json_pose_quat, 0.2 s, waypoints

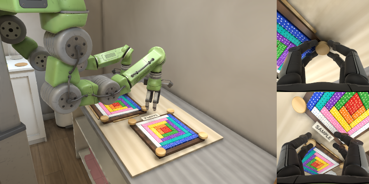R 502 -268 104, 0 0 -100, -92 -38 0, 59, tips 18 -38 146, 18 37 147, -18 37 146, -18 -38 146. L 625 20 46, -1 -1 -100, 93 38 -1, 25, tips 19 19 145, 18 -21 145, -18 -22 145, -18 20 145. Base. Camera -284 -739 594, 74 53 -42, 60 -80 5
{"right": {"position": [0.502, -0.268, 0.104], "rotation": [0.003, -0.832, 0.555, 0.000], "gripper": 0.059, "thumb": [0.018, -0.038, 0.146], "index": [0.018, 0.037, 0.147], "middle": [-0.018, 0.037, 0.146], "ring": [-0.018, -0.038, 0.146]}, "left": {"position": [0.625, 0.020, 0.046], "rotation": [0.001, -0.557, -0.830, 0.004], "gripper": 0.025, "thumb": [0.019, 0.019, 0.145], "index": [0.018, -0.021, 0.145], "middle": [-0.018, -0.022, 0.145], "ring": [-0.018, 0.020, 0.145]}, "base": [0.000, 0.000, 0.000]}

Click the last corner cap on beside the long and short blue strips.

{"right": {"position": [0.485, -0.308, 0.120], "rotation": [0.000, -0.832, 0.555, 0.001], "gripper": 0.060, "index": [0.018, 0.038, 0.147], "middle": [-0.018, 0.038, 0.146]}, "left": {"position": [0.625, 0.019, 0.063], "gripper": 0.054, "thumb": [0.018, 0.036, 0.146], "index": [0.018, -0.039, 0.146], "middle": [-0.018, -0.040, 0.146], "ring": [-0.018, 0.038, 0.146]}}
